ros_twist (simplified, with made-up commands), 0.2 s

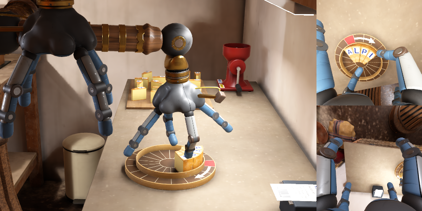R 757 -201 310, 0 0 -100, 0 100 0, 195, tips 0 -110 179, 109 0 179, 0 109 179, -109 0 179. L 708 221 95, 3 7 -100, 89 -46 0, 67, tips 0 43 179, 146 0 158, 0 -43 179, -146 0 158. Base. Camera 1370 -680 573, -60 73 -31, 77 64 1

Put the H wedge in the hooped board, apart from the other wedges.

right_twist: {linear: {x: 0.000, y: 0.000, z: 0.000}, angular: {x: 0.00, y: 0.00, z: 0.00}}
right_gripper: {position: 0.195}
right_thumb: {thumb_x: 0.000, thumb_y: 0.000, thumb_z: 0.000}
right_index: {index_x: 0.000, index_y: 0.000, index_z: 0.000}
right_middle: {middle_x: 0.000, middle_y: 0.000, middle_z: 0.000}
right_ring: {ring_x: 0.000, ring_y: 0.000, ring_z: 0.000}
left_twist: {linear: {x: -0.003, y: 0.006, z: 0.088}, angular: {x: 0.00, y: 0.00, z: 0.00}}
left_gripper: {position: 0.049}
left_thumb: {thumb_x: 0.000, thumb_y: -0.056, thumb_z: 0.000}
left_index: {index_x: 0.000, index_y: 0.000, index_z: 0.000}
left_middle: {middle_x: 0.000, middle_y: 0.052, middle_z: 0.000}
left_ring: {ring_x: 0.000, ring_y: 0.000, ring_z: 0.000}
cmd_vel: {linear: {x: 0.000, y: 0.000}, angular: {z: 0.00}}
